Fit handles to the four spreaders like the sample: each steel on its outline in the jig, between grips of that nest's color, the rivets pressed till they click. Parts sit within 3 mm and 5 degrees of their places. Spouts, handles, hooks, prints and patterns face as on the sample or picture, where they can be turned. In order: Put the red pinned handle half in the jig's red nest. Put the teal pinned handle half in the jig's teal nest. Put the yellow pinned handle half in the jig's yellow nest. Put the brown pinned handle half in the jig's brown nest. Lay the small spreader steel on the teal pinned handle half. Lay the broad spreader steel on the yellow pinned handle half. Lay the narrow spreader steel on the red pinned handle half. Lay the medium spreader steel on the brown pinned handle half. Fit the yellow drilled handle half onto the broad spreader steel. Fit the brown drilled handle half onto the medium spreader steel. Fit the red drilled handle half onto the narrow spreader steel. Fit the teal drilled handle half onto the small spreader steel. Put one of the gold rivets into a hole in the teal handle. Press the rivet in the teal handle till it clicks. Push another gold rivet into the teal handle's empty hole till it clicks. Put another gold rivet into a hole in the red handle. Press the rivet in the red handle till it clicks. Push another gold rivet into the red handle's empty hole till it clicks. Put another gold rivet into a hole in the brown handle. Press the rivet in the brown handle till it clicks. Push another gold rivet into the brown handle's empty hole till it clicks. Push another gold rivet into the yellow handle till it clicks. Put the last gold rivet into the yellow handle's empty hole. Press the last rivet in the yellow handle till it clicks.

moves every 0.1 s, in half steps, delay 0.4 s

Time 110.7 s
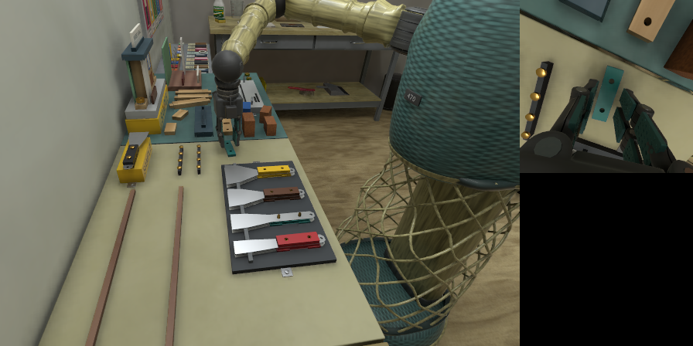C536 R477622461500600500596500530033e513532572

hold
R500498500
R500498500
R500496500
R501482498
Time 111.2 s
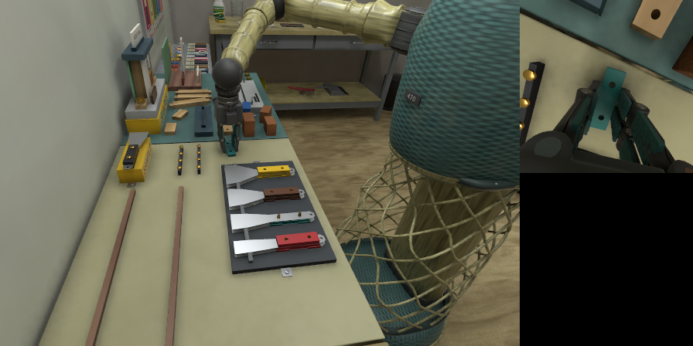C536 R478626461500600500596500530025e512534572

R502466494
R513456477500496500500
R526456454500488500500
R539468423500468500500e469488446
R550484399501450498500e455496422
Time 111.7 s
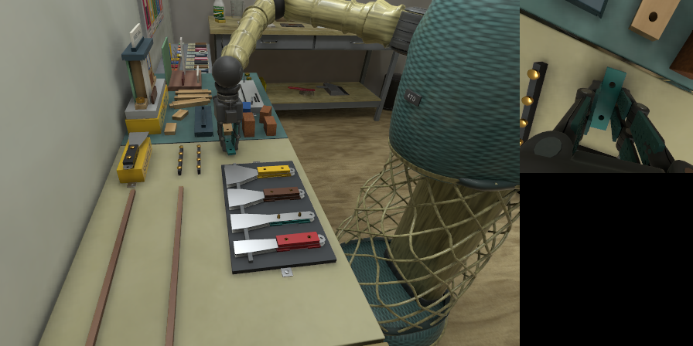C536 R477623461500600500596500530025e513534572

R558496390501442498500e452496413
R558498390500438500500e454498404
R558500390500436500500
R557498391500436500500
R557500391498438499500
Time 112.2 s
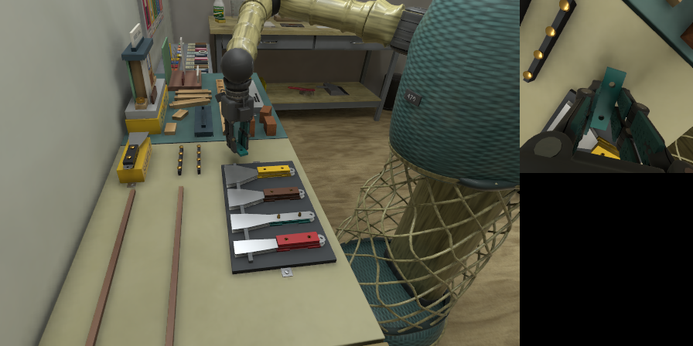C536 R487615443500600500583500555025e506529561

R558500390498438499500e471506392
R558500390500436500500e475510387
R557500391499438502500
R551500398497444500500
R547500410498454499500
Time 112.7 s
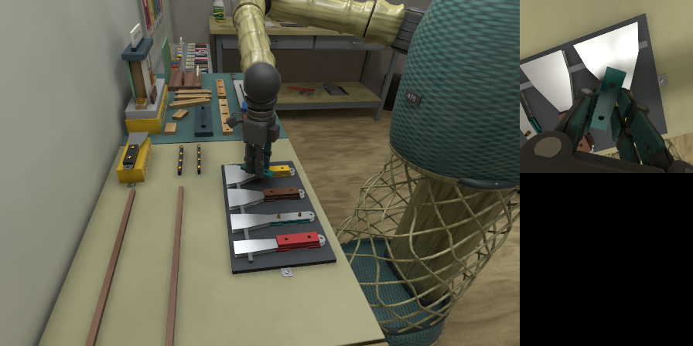C536 R505615410500600501532499595025e494528526

R539500426500470500500
R531502443500486500500e500508436
R520504462498494499500e500514462
R511506480
R503504493499500502500
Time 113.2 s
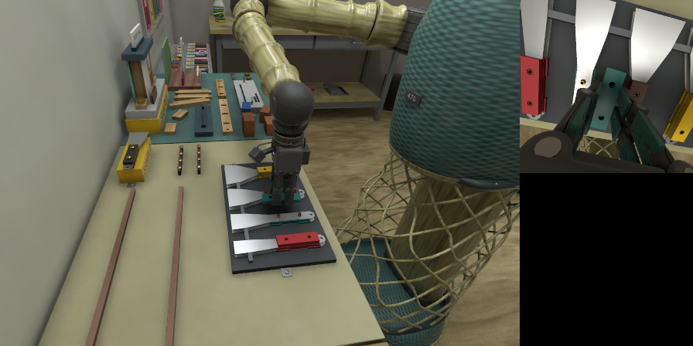C536 R517615385500600500487500599025e491529502

R503506497
hold
R500500500
hold
hold
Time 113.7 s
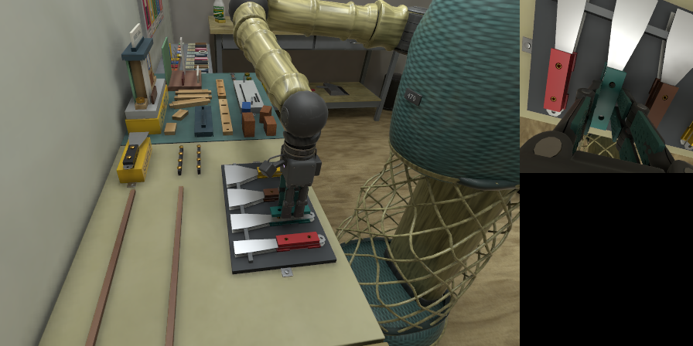C536 R521617378500600500482500598025e491530491

hold
R500502500
R499506502500502500500
R499508502
R500510500
R501510498
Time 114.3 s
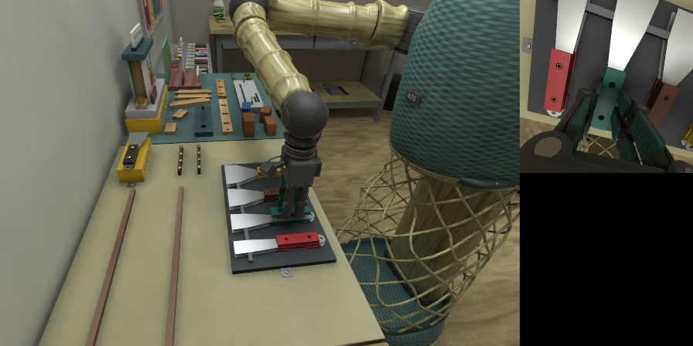C536 R521617378500600500482500598025e491531491

R500510500
R500510500
R502510501
hold
R500500500
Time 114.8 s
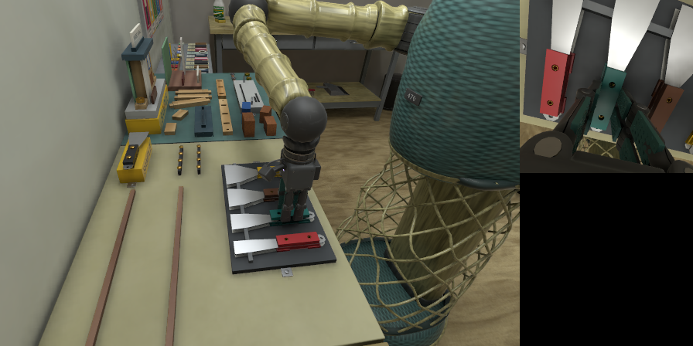C536 R521619378500600500483500599025e491532491

hold
hold
hold
hold
hold
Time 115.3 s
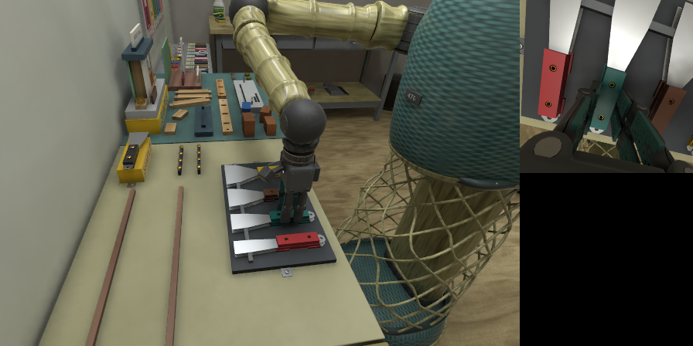C536 R521620378500600500483500599025e491532491

R500500500500500500510
R500500500500500500507
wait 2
R500494500
R499482502
R486474512500500500491
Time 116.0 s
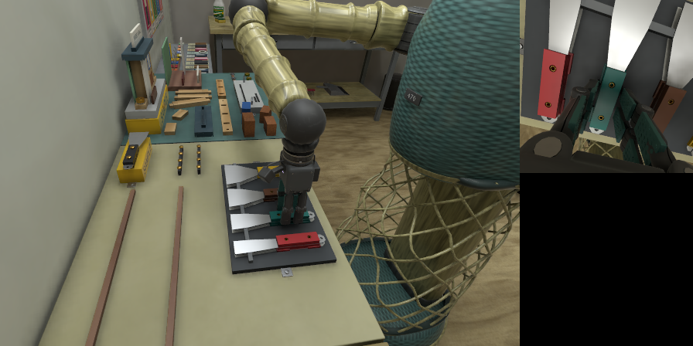C536 R521620378500600500483500599032e491532491

R461476530
R436484548
R416492563
R404496572e504506585
R401498575
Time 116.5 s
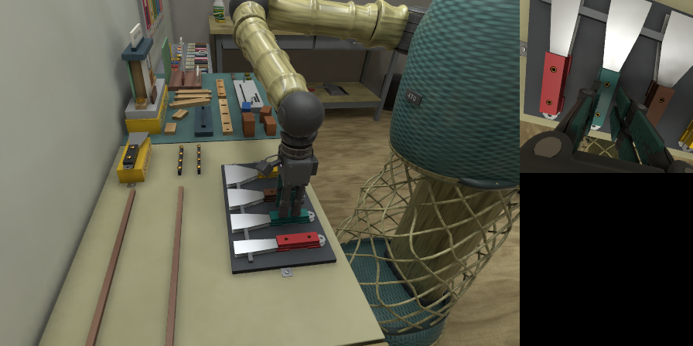C536 R517616381500600500483500599023e491529496

R401500575
R403500573
R401498572
R401498572
R405500570e511510553
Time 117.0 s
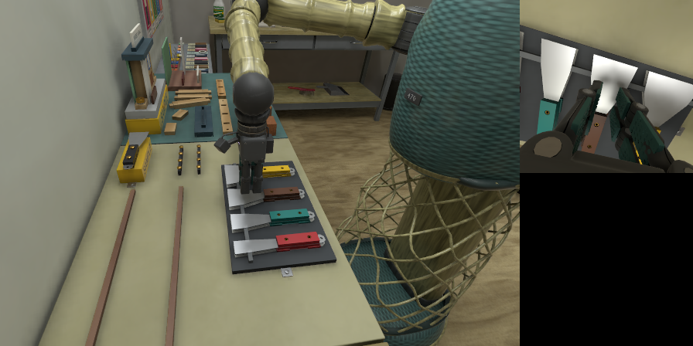C536 R494615398500600500483500599023e491530514

R412500565
R424502557
R438506545
R456512532
R476514517
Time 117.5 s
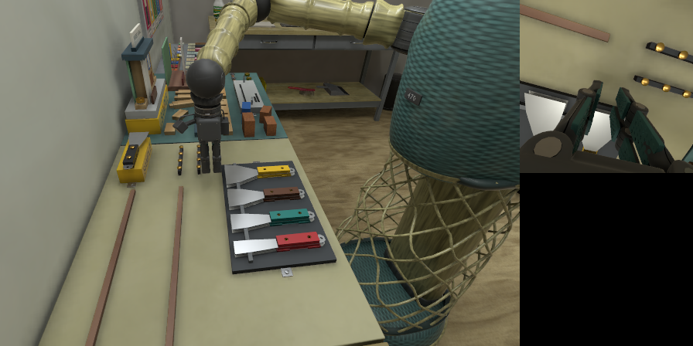C536 R467615418500600500483500599023e495530531

R491512508
R499508502
R501504498
hold
hold
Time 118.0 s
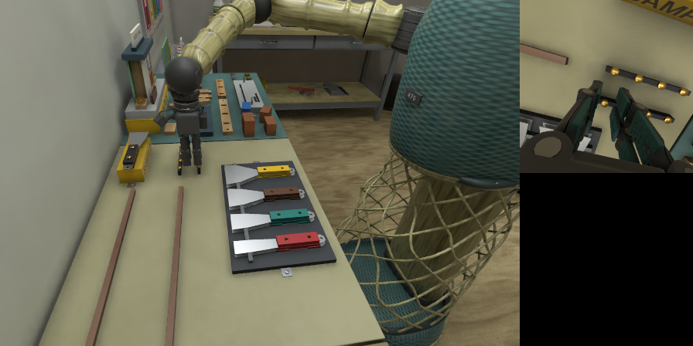C536 R454618427500600500483500599023e496532537

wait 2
R501510498500500500497
R502520501
R502522501
R500518500
hold
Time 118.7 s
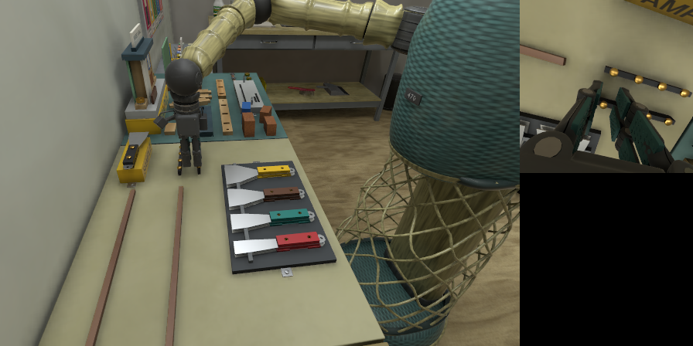C536 R454618427500600500483500599023e496532537

R501504498500500500487
hold
hold
hold
R500500500
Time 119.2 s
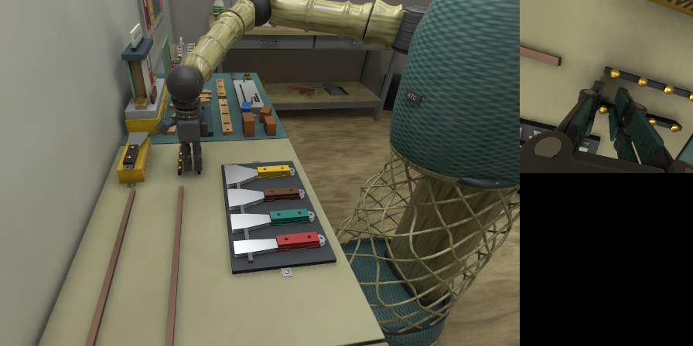C536 R454623428500600500483500599020e496534537

R500484500
R504466498
R520452485e502484501
R544454468
R570470448
R592484430
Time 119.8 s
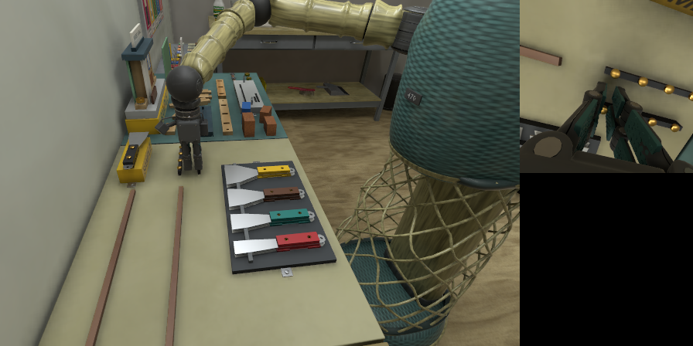C536 R455622427500600500483500599012e496534537

R603494423
R605498423
R604500425e488498439
R603502426e488502432
R604502425e489502424
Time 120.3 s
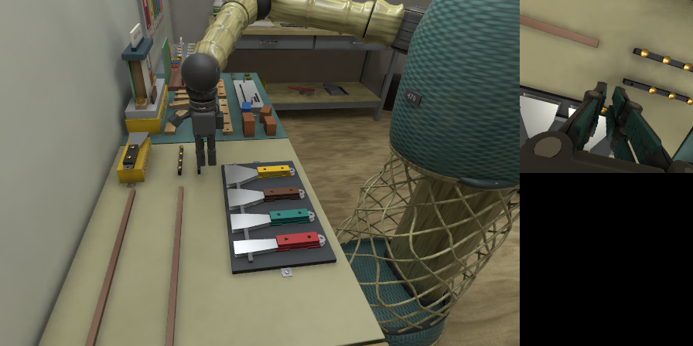C536 R469612417499600500483500599012e495529532

R603500423e491498418
R596500428e494500418
R588502435e496504425
R574504446e499506435
R559508458
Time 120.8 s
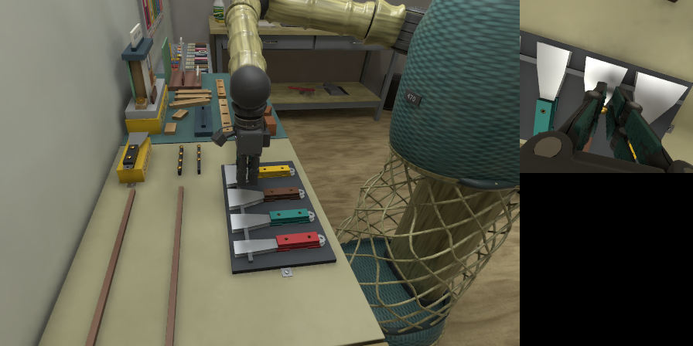C536 R498612396500600500483500599012e492527514

R538510472
R520510485
R507508495
hold
R500500500
